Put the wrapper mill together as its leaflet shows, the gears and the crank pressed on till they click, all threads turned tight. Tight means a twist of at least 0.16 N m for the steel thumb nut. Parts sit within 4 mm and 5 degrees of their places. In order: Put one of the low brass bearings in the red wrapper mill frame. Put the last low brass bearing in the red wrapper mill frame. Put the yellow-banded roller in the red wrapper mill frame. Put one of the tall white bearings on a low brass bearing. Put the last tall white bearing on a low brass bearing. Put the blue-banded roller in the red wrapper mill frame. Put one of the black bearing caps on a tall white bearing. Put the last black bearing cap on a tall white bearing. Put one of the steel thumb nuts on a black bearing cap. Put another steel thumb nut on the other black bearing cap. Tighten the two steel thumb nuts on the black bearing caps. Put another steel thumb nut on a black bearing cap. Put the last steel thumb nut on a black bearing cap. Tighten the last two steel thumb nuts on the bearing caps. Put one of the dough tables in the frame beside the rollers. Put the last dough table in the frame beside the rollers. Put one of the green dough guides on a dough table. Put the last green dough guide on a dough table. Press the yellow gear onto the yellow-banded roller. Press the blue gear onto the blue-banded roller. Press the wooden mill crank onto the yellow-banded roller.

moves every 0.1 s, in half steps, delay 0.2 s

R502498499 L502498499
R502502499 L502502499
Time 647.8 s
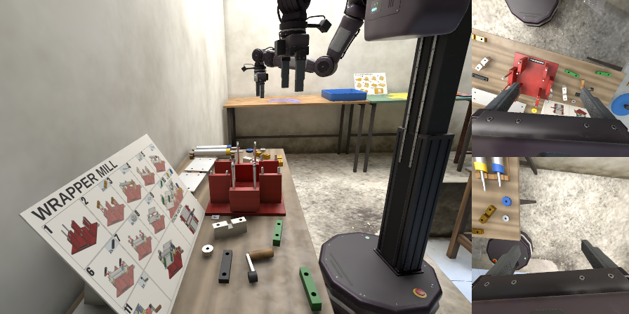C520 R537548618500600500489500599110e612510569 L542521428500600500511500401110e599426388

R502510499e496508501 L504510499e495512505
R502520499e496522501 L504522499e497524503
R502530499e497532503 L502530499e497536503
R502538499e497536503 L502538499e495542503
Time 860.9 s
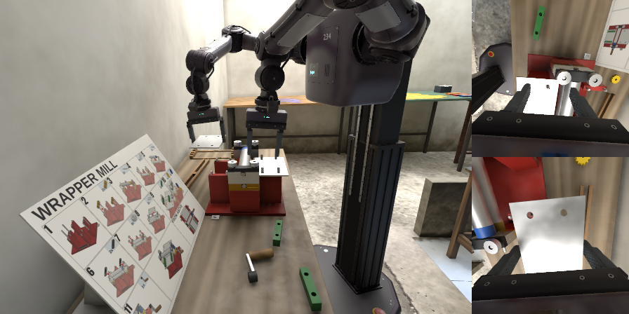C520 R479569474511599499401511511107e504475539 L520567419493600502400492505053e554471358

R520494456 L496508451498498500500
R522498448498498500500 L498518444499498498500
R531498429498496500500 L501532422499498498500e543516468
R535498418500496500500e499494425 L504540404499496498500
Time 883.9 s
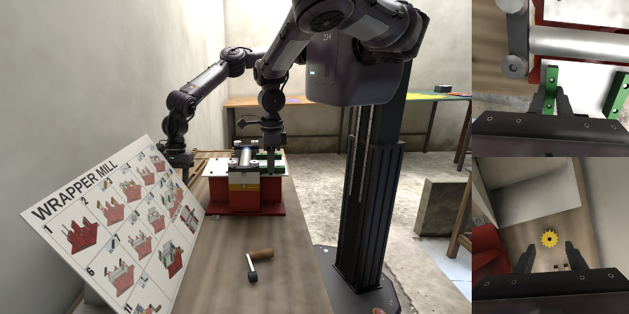C520 R450602441494598480403500525053e503501503 L528583432500600500508500600031e542478369

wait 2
R504510499
R505520497
R505524497
R502522499
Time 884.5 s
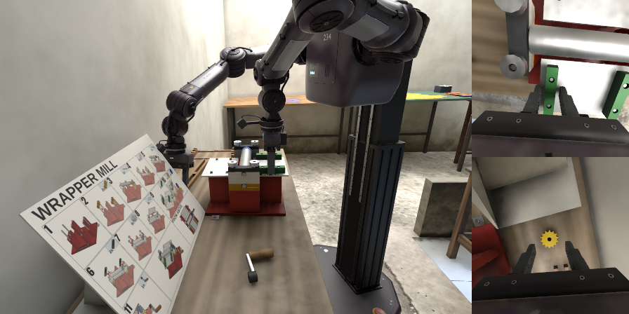C520 R450604440495598480403500525053e504502502 L528583432500600500508500600031e542478369

R503522497
R503524497
R500522498
R502518499
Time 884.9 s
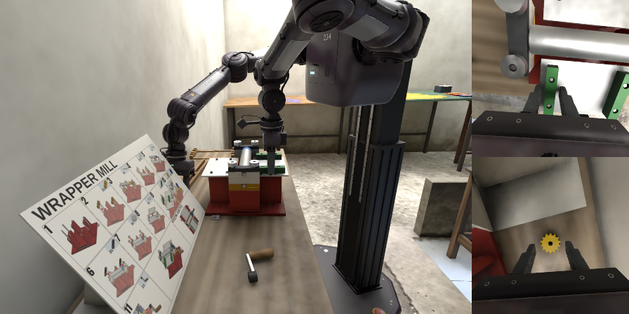C520 R450609439495598480403500525053e506507498 L528583432500600500508500600031e542478369

hold
R504500501
L501498502
R505498503498500500469
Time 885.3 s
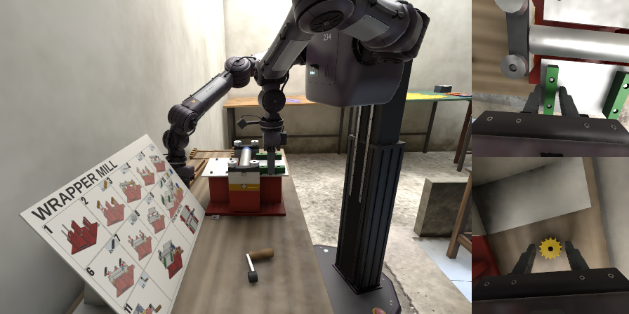C520 R450613438495598480403500525053e507510495 L528583432500600500508500600031e542478369

hold
R503498503500500500500
hold
hold
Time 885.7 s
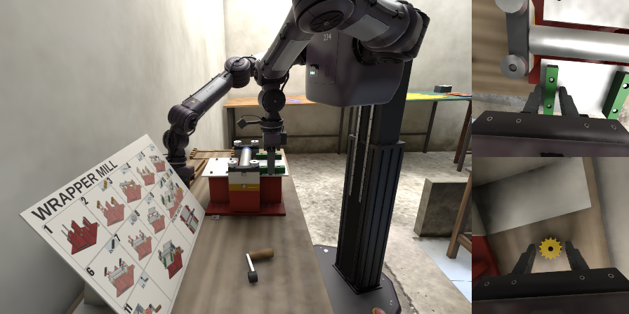C520 R450613438495598479403500525053e507510496 L528583432500600500508500600031e542478369

hold
hold
hold
hold
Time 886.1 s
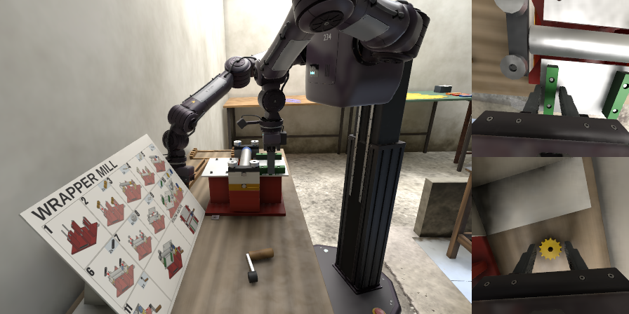C520 R450613438495598480403500525037e507510495 L528583432500600500508500600031e542478369

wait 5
R505496503
hold
hold
hold
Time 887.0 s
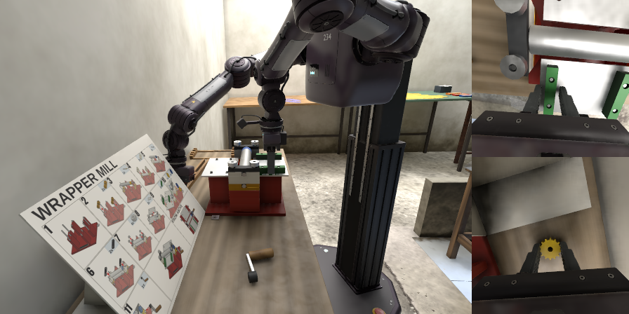C520 R450613438495598480403500525035e507510496 L528583432500600500508500600031e542478369

R503476503 L502478500
R505454503500496500500 L500460498500502500500
R513444507495480503500 L500462484500510500500e520472485
R523444508488462505500 L501474465500520500500
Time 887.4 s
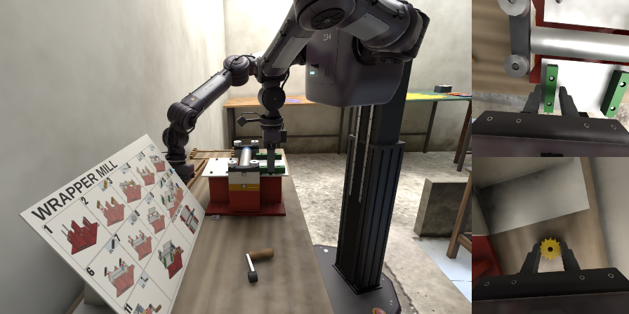C520 R450608438495598480403500524035e505506498 L528579432500600500508500600031e543476368

R530440510483442510500e476440570 L499488440500532500500
R537434508478426515500 L497500417500544500500
R541430509474420520500 L495506398500556500500
R543430509473418524500 L496510387498562500500
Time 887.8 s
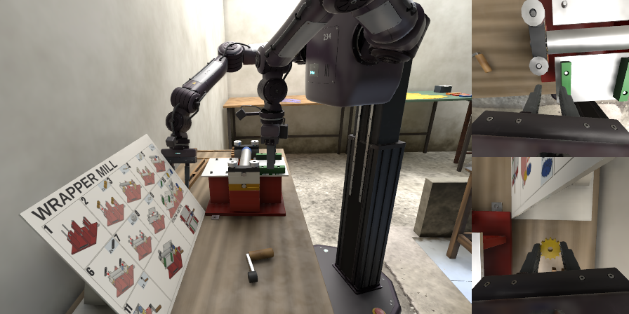C520 R457593440499593464404489475035e500492515 L527576416500600501537499593031e554472358

R545436511472418528500e506468574 L496514385498562500500e578524444
R543442511469420533500 L494514385500562500500e579538450
R541452510467422539500e511490569 L494514385500558500500e574536459
R543458511467426541500e512502565 L494514385498552501500e563528473
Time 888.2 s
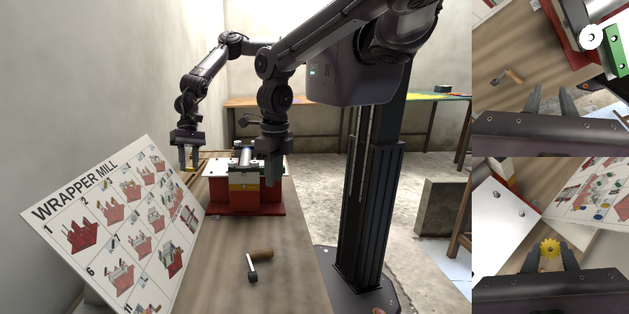C520 R465581442505585448434463434035e501483533 L526579393500600501571499570031e572477345

R542466513464428544500e514516566 L494514385498534501500e557530480
R540468512462430550500e516516558 L494512387500516500500e543526486
R540472512461436554500e519518556 L496512396498506500500
R540472512461440556500e519516548 L495510406
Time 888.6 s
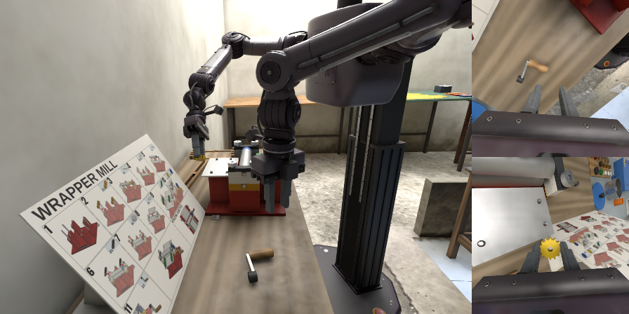C520 R474573444511572431494431428035e505484548 L524582367500600501587499549031e587483340

R542472513460442560500e521526547 L495506431
R542472515459446562500e522524545 L496502458e505514497
R542472515456450565500e523530545 L501500482
R540472514456454567500
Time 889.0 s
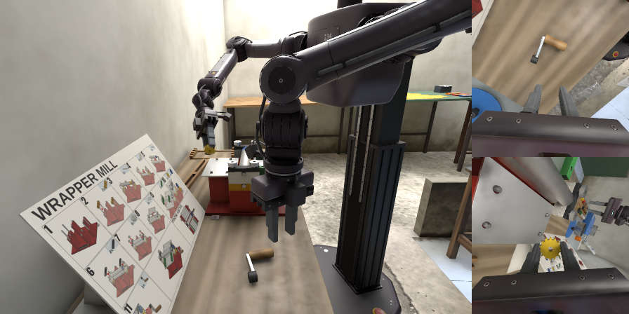C520 R484566447517552416560428467035e510488560 L523584350500600500587500549031e590486339

R540472514455458569500e523524533 L501498502500500500500e494500500
R540472514455464571500e523524531 Le491498502
R538474514458470568500 L501498502
R534476513464476561500
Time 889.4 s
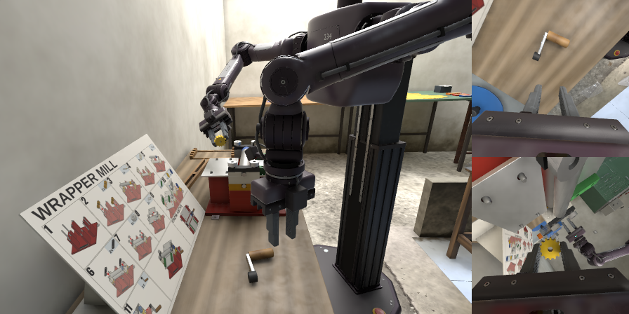C520 R493560449520532408594467509035e516494568 L523584350500600500587500548031e591486339

R527482509472484544500e514522516
R517488506480492528500
R509494504490496514500
hold
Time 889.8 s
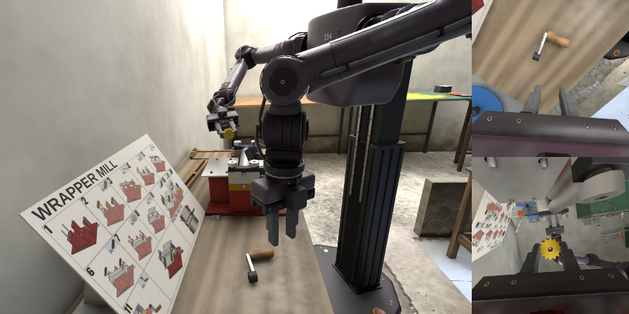C520 R497557451522521405598497522035e519497572 L523584350500600500587500548031e591487339

hold
R500498502500500500500
R501498502
B498499496
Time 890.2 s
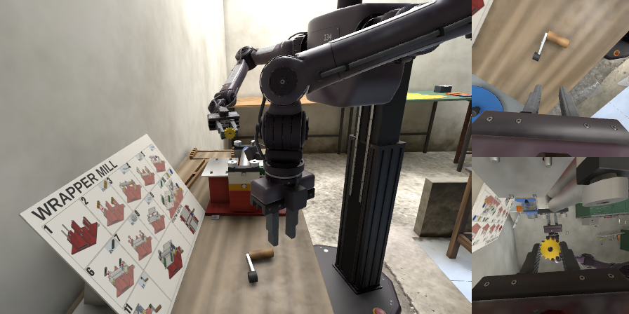C520 R497557451522521405597500523035e519497572 L523584350500600500587500548031e591487339

B493498483
B486496465
B480494450
B476493441
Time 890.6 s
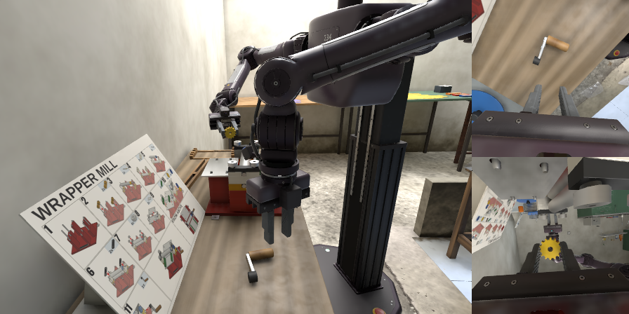C520 R499557458517521404598499517035e528497579 L519585356500600501590499544031e586487341

B474493438
B475493441
B480494451
B486496465
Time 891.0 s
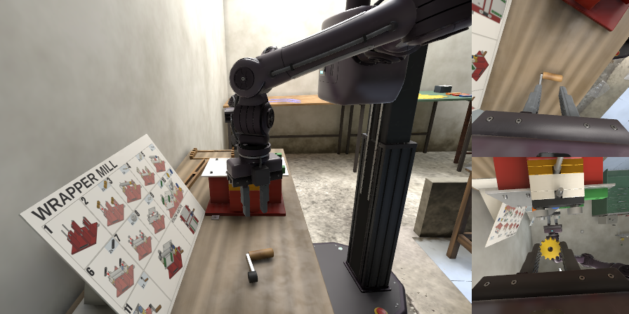C520 R509556484499521402600500499035e559497596 L510584380500600500596500526031e573487352

B493498482
hold
hold
hold
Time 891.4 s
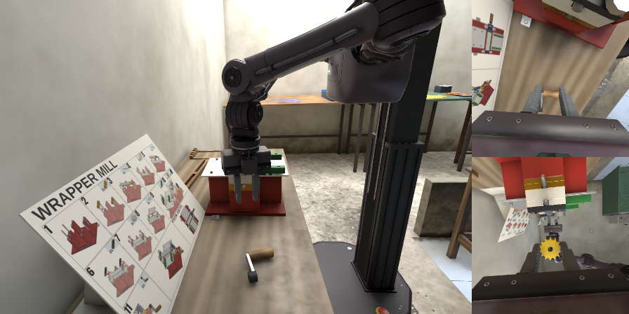C520 R513557492492521402600500492035e571497601 L507584388500600500598500520031e568487357

hold
hold
hold
hold
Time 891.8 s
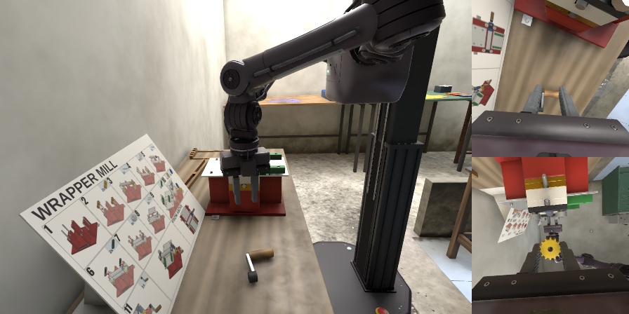C520 R513556492493521402600500492035e571497601 L508584388500600500598500520031e568487356

hold
hold
R503520505
R504544509
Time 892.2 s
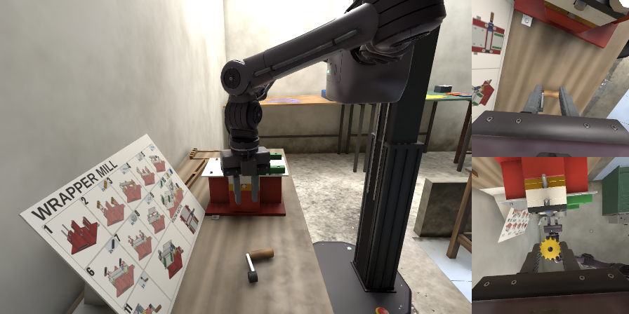C520 R513557492493521402600500492035e571497601 L507584388500600500598500520031e568487357

R502570515
R499588518
R501596519
R502592517
